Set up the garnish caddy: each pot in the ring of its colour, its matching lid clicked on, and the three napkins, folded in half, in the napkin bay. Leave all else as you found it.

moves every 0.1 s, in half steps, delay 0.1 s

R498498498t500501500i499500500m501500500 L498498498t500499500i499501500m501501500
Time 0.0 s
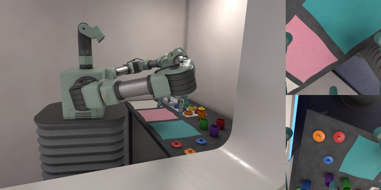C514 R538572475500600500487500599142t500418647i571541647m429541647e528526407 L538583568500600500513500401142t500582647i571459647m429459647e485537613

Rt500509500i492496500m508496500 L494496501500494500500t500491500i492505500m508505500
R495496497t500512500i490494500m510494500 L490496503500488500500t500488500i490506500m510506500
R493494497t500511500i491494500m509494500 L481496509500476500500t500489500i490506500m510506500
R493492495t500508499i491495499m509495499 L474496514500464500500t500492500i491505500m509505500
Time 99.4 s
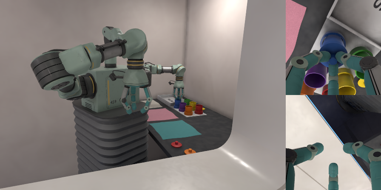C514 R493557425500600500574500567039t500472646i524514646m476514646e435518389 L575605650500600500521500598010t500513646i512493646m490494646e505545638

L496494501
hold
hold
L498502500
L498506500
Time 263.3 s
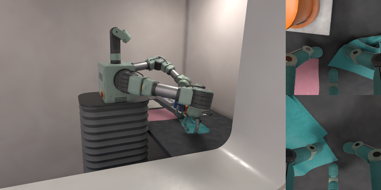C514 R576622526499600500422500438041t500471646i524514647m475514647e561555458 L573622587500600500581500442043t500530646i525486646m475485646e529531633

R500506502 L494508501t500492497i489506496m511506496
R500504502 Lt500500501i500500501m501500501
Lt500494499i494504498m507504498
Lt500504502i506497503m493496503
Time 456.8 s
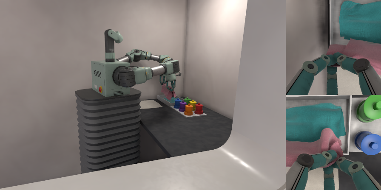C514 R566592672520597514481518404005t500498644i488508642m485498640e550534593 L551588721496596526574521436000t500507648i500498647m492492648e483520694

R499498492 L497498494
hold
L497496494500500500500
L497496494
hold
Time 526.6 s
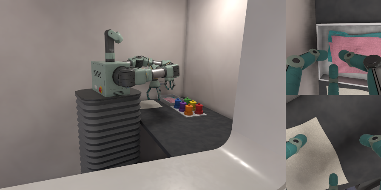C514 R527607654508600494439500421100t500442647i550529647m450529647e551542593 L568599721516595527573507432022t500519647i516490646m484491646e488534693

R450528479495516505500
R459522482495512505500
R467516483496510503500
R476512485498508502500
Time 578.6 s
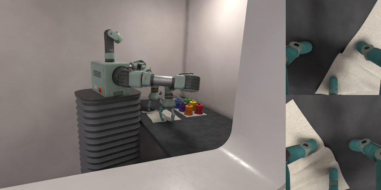C514 R547625577503599490437495423064t500460647i533519646m465521647e565549518 L522625635496599509598505482084t500551647i542476647m456475647e493543688

R495502505i496498500 L499504494t500495500i496503500m504503500
R495502505t500505500m500498500 Lt500495500i496503500m504503500
R497502505t500505500i496498500 L499504494t500495500i495502500
R497502507t500504500i496498500m498499500 Lt500495500i495502500m504504500
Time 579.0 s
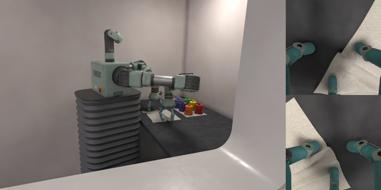C514 R546625578503599490437494423056t500465646i529517646m467522646e565550519 L523625634496599509598505483077t500548647i538478647m459474646e494543687

R495504507t500505500 L499502494t500495500i495502500
Rt500505500i497498500 L497504494t500495500i495503500
R493502507t500505500i497498500 L497504494t500495500i495503500m503504500
Rt500505500i497498501 L497504494t500495500i495503500m503504500
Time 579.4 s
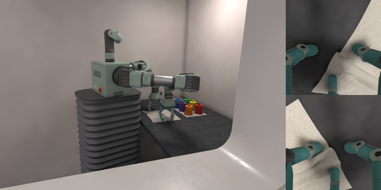C514 R546625578504599490437495423051t500469647i526515646m468522646e565550520 L523625634497599509598505483068t500544647i533481647m462476646e494543687

R493504505t500505500i497498501 L497504494t500495500i495503500m503504500
R493504505t500505500i496498500 L497504494t500495500i495503500m503504500
R493504505t500505500i495497500 L497502494t500495500i495503500m503504500
R493504505t500505500i495497500 L497504494t500495500i495503500m503504500
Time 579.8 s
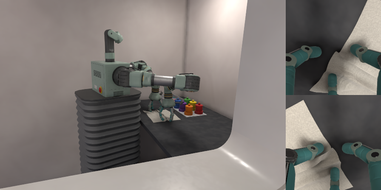C514 R546625579504599490437495423045t500473647i522513647m468522646e566550521 L524625633497599510598505483060t500541647i527484647m465477646e495544686

R493502505t500505500i495497500 L495504495t500495500i495503500m503504500
R493504505t500506500i495497500 L495504495t500495500i495503500m503504500
R493504505t500506500i495497500 L495504493t500495500i495503500m503504500
R491504505t500506500i495497500 Lt500494500i495503500m503503500
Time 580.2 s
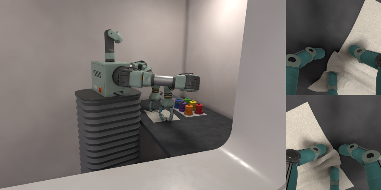C514 R546625580504599490437495423037t500477647i516509647m468522646e566550522 L524625632497599510598505483051t500538647i521487647m468480646e495544686

R491504505t500506500i495497500 L497504492t500494500i495503500m504503500
Rt500506500i495497500 Lt500494500i495503500m504503500
Rt500506500i495497500 L495504495t500500499i495503499
R494506499t500507499i495497499 L495504495i495503499m503503500
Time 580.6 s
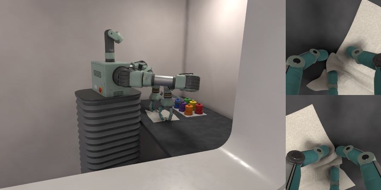C514 R546625581504599490437495423029t500483647i511506647m468522646e566550523 L524625631497599510598505483040t500533647i516491647m472483646e496544685

R494504499t500507499i494497499 L495504493i495503500m504503500
Rt500507499i495497500
Rt500506499i496497500 L499504494t500502501i496502500m503503500
R496502499t500506499i495497499 Li495503500m503503500
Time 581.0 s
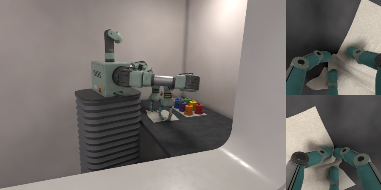C514 R546625581504599490437495423022t500488647i506504647m468521646e566550523 L524625631496599510598505483034t500534646i511494647m476485646e496544684

Rt500504498i495497497m501497500 L499506496i495503500
Rt500513493i485490489m513490496 Li495503500m503503500
Rt500520488i476485481m523485492 L497504496i495503500
Rt500523486i473483477m526484489 Li495503500m503504501
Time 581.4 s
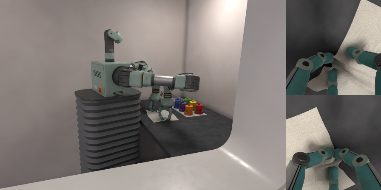C514 R545625581504599490437494423015t500491646i503505647m473516644e566550523 L524625630496599510598505483028t500533646i506496647m478485646e496544684

Ri476481478m517490492 Li495503499m503504500
R498500500t500519489m513494495 Lm504504500
Ri482482482 Lm504504500
R498502500 L498502498m504504500
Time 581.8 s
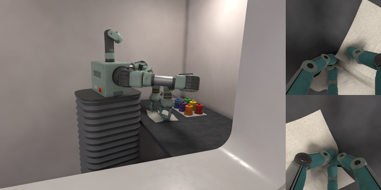C514 R545626581504599490437494423005t500495645i495505643m482509641e566550523 L524625630496599509598505483023t500534646i501499647m480487647e496544684

Rt500519488i481481481m514494494 Li499501500m505504500
Rt500520488 L500504500m505505499
R498502498 Lm505505499
Lm506505499
Ri481480480m515493493
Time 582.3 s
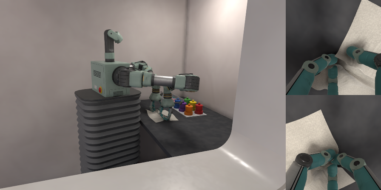C514 R545626581504599490437495423006t500496645i494505644m481509642e566550523 L524625630496599509598506482020t500534646i501500647m484490647e497544684

Lm505504499
Lm506504499
hold
Rt500520487 Lt500498500i495502497m505504497
Lt500489497i485507489m515510491
Ri481480480 Lt500481493i476512480m524515483
Lt500479492i474512478m526515481
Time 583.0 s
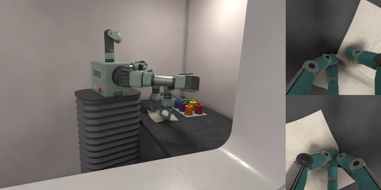C514 R545626581504599490437495423006t500496645i494505644m481509642e566550523 L525625630496600509598505482017t500532646i500503646m487493646e497544683

Li478506482m525513483
Lt500489496i487502490m518512486
Lt500496499i500496503m509506494
Lt500497500i504495508m505505498
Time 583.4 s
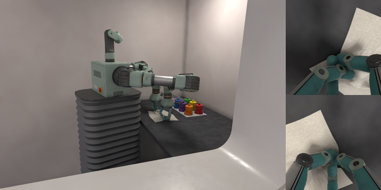C514 R545626581504599490437495423006t500496645i494505644m481509642e566550523 L524626630496599510598506482018t500513639i476517624m509503634e497544683

Lt500496499i504495507m505506498
Lt500492498i503495505m509508495
Li502496503m509509494
Lt500494498m508509493
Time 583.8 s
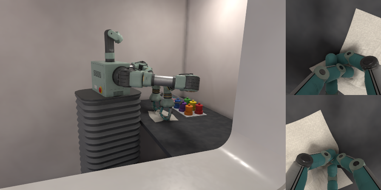C514 R545626581504599490437495423006t500496645i494505644m481509642e566550523 L524626630496599510598506482017t500510640i478516628m512502636e497544683

hold
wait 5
L498490500
L496484501
L496478501
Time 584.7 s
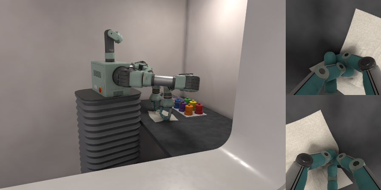C514 R545626581504599490437495423006t500496645i494505644m481509642e566550523 L524626630496599510598506482016t500507640i479517628m515502636e497544683

L496478501
L498482500
hold
hold
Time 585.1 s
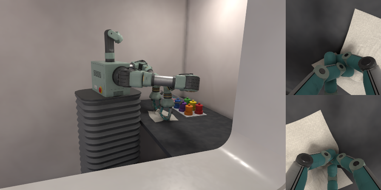C514 R545626581504599490437495423006t500496645i494505644m481509642e566550523 L524622630496599510598506482016t500507640i479517628m515502636e496542684

hold
Lt500492497m508511492
hold
L498496500t500497501i505494506m504506496
L498492502t500511505i523484515m485495506
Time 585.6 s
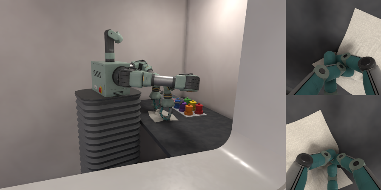C514 R545626581504599490437495423006t500496645i494505644m481509642e566550523 L524622630496599510598506482016t500505640i480518628m516502636e496542684

L497490505t500525506i538472518m466487510
L497488507t500529505i549469517m456482510
L497486507t500520502i540474513m467485505
L497486507t500511501i524483504m479491501
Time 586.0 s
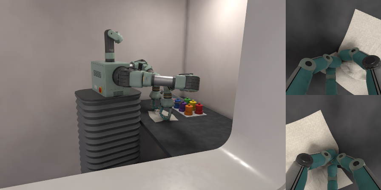C514 R545626581504599490437495423006t500496645i494505644m481509642e566550523 L524621630496599510598506482015t500525646i507499642m490491645e496541684

L497486507m490496500
L497486507t500502499
L497486507
L497486505
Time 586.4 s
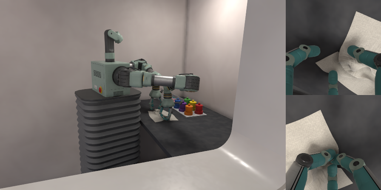C514 R545626581504599490437495423006t500496645i494505644m481509642e566550523 L524619631496599510598506482055t500536647i531483646m470482647e495539685

L497486505
L497486505
L497488505
hold
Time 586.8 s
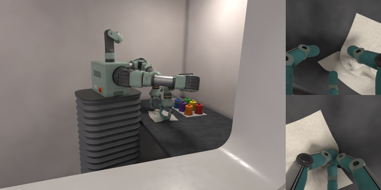C514 R545626581504599490437495423006t500496645i494505644m481509642e566550523 L524617632496599510598506482055t500536647i531482646m469482647e495538686

L498494502
hold
hold
L498498500
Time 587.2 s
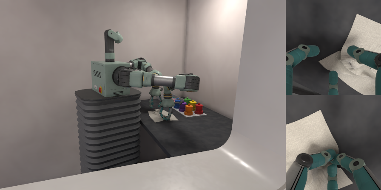C514 R545626581504599490437495423006t500496645i494505644m481509642e566550523 L524616633496599510598506482055t500536647i531482646m469482647e494537686

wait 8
L496498501500500498500
L496500501501500496500
L494500501501500494500
L492502501503500492500
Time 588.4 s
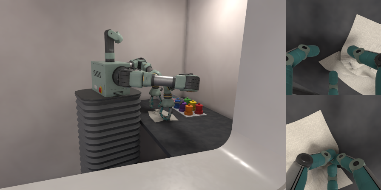C514 R545626581504599490437495423006t500496645i494505644m481509642e566550523 L524616633497599510598505482055t500536647i531482646m469482647e494537686

L490502501504500489500
L488504504504502487500
L488504504504502485500
L486504504504502485500
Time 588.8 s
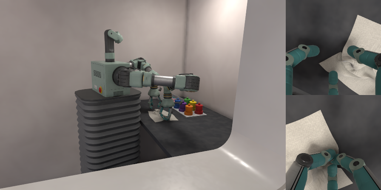C514 R545626581504599490437495423006t500496645i494505644m481509642e566550523 L523617633503599512598499482055t500536647i531482646m469482647e494537687

L486506502506500485500
L486506502506500485500
L488512502504500487500
L492516501503500492500
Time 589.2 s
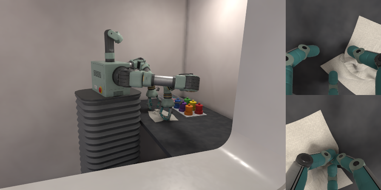C514 R545626581504599490437495423006t500496645i494505644m481509642e566550523 L521619634512598515598491481055t500536647i531482646m469482647e493537688

L494518501501500494500
L496518501
L496514501
L498510500
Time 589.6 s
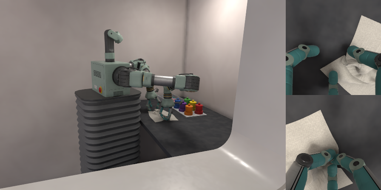C514 R545626581504599490437495423006t500496645i494505644m481509642e566550523 L521622634515598516597488481055t500536647i531482646m469482647e493539688

hold
L498502500
hold
hold
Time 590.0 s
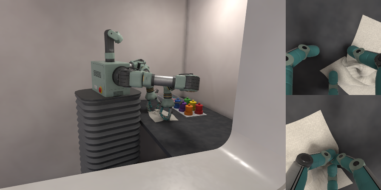C514 R545626581504599490437495423006t500496645i494505644m481509642e566550523 L521623634515598515597488481055t500536647i531482646m469482647e493541688

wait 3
L498500500
hold
L498502500
hold
L498502500
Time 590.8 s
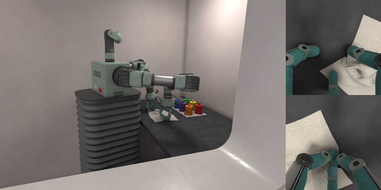C514 R545626581504599490437495423006t500496645i494505644m481509642e566550523 L521623634515598515597488481055t500536647i531482646m469482647e493541688

hold
L500502500
hold
Lm499500501
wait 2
L496500499m498500501
L491500495
L487502492
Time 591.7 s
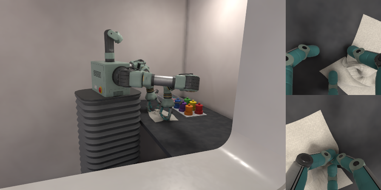C514 R545626581504599490437495423006t500496645i494505644m481509642e566550523 L521624634515598515597488481055t500536647i531482646m470482646e493541688

L484502488
L484502486500500502500m496498501
L482502487m494497501
L482502487
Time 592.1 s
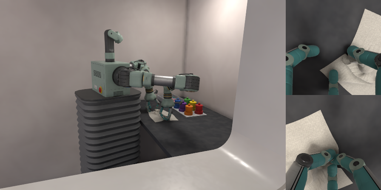C514 R545626581504599490437494423006t500496645i494505644m481509642e566550523 L519624632515598515597488481053t500536647i531482646m472485646e494542687

L482504487m492496502
L482504487m492495502
L482504487m491494502
L482504487m490493503
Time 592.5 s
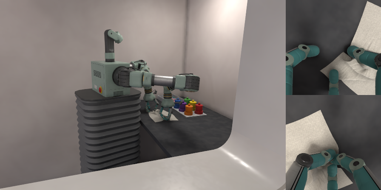C514 R545626581504599490437494423006t500496645i494505644m481509642e566550523 L517624631515598515598488481052t500536647i531482646m473486645e495542686

L482504487m489492503
L480504487m487491503
L480504485m486490503
L480506485m485489503
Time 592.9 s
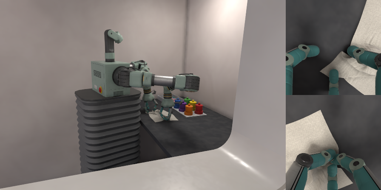C514 R545626581504599490437494423006t500496645i494505644m481509642e566550523 L515624629515598515598488481052t500536647i531482646m474486645e496543685

L480506485m484488504
L480506485500500502500m483488504
L480504485m481487504
L478504485m480486504
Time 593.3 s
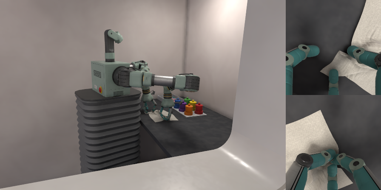C514 R545626581504599490437494423006t500496645i494505644m481509642e566550523 L513624627514598515598489481051t500536647i531482646m474486645e497543683

L478506485m479485504
L480506487500502502500m478485504
Lm477484504
L489506494m476483504
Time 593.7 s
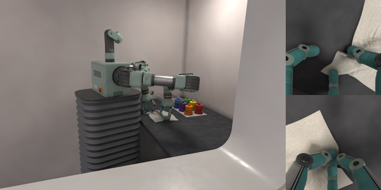C514 R545626581504599490437494423006t500496645i494505644m481509642e566550523 L510624625514598515598489481052t500536647i531482646m474485645e498544682

Lm475483503
Lm474482503
Lm473482503
L498498500500500500500m473481503
L496500499m472481502
L492502497m472481502
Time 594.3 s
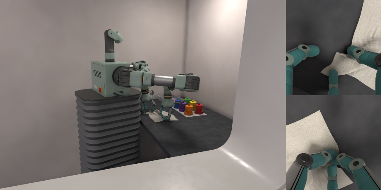C514 R545626581504599490437494423006t500496645i494505644m481509642e566550523 L510624625514598515598489481055t500536647i531482646m470482647e498543681

L489502496
L489498496m476485501
L493490497500500502500m477486501
L498486500501500504500m480488500
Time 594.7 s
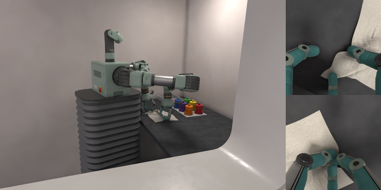C514 R545626581504599490437494423006t500496645i494505644m481509642e566550523 L510623625514598515598489481061t500536647i531482646m463477648e498543682

L505484503499500506500t500499500i499500500m491495499
L511484506498500510500t500494498i492504498m516511497
L516484510498500512500t500486496i483510494m533521493
L518486512496500513500t500479492i475515488m539524487
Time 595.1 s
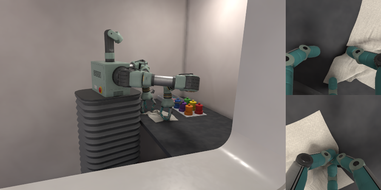C514 R545626581504599490437495423006t500496645i494505644m481509642e566550523 L511621625509599514598494481059t500532646i528484646m458475647e497541682

L520488511496500513500t500506502i507496502m504503500
L520488511494498513500
L518488510496498513500
L514490510496500511500i508495502
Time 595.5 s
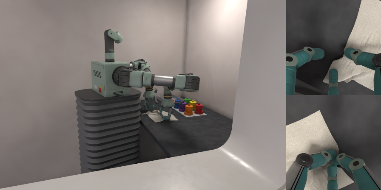C514 R545626581504599490437495423006t500496645i494505644m481509642e566550523 L514619627501599512598501482047t500533646i526485646m473484646e496540684

L509492507497500508500
L507494505497500507500
hold
hold
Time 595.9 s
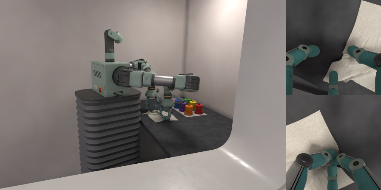C514 R545626581504599490437495423006t500496645i494505644m481509642e566550523 L516618628496599510598506482055t500536647i531482646m469482646e495540685

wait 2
L500498500502498500500t500494500i496502500m504502500
L500498498502496500500
L501500496502494500500i496502500m504502500
L503500493500492500500t500499500i499501500m501500500
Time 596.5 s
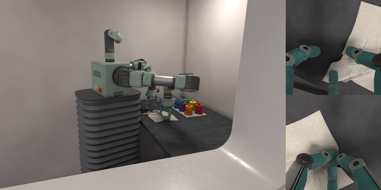C514 R545626581504599490437495423006t500496645i494505644m481509642e566550523 L516618628496599510598506483049t500531647i529483646m471483646e495540685

L505502493500490500500t500495498i494504498m506504498
L507502491500488500500t500499500i498501500m502501500
L507504491502486500500t500496499i496502499m504503499
L506504489502486500500t500501501i501500501m499500501
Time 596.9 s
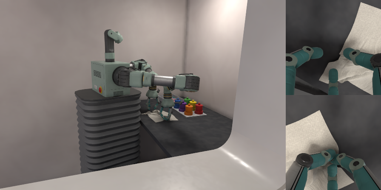C514 R545626581504599490437495423006t500496645i494505644m481509642e566550523 L517619627495599510599506488040t500527646i524486646m476486646e496541684

L507504491502486500500
L505502491502488500500m499499501
L503502493500490500500t500501500
L503500495
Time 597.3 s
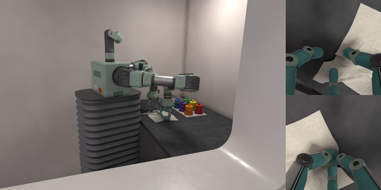C514 R545626581504599490437495423006t500496645i494505644m481509642e566550523 L519619625494599511600507496041t500528647i525486646m475486646e498542682

L502500498500496500500
hold
hold
hold
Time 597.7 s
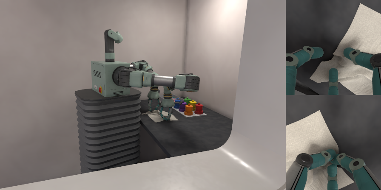C514 R545626581504599490437495423006t500496645i494505644m481509642e566550523 L520620624493599511600507499042t500529647i525486646m475486647e498543681

L496500501
L496504501
L496510501
L498512500
L498514500
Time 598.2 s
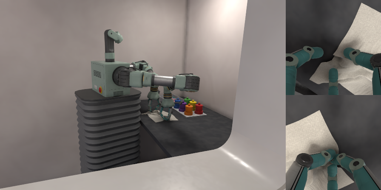C514 R545626581504599490437495423006t500496645i494505644m481509642e566550523 L519621625493599511600507499042t500529647i525486646m475486647e498543681

L498512500
L496512501
L496512503
L496514503
